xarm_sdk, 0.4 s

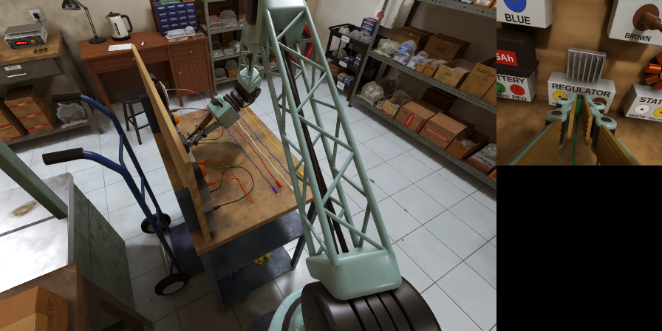R 850 53 924, -3 87 -50, 100 3 0, 10. Camera 51 172 1585, 61 -31 -73, -46 -89 0
arm.set_servo_cartesian([849.5, 52.6, 924.3, -179.5, -60.1, 91.3])
arm.set_gripper_position(50)

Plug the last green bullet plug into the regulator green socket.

arm.set_servo_cartesian([849.3, 63.2, 923.7, -180.2, -60.8, 91.9])
arm.set_gripper_position(2)
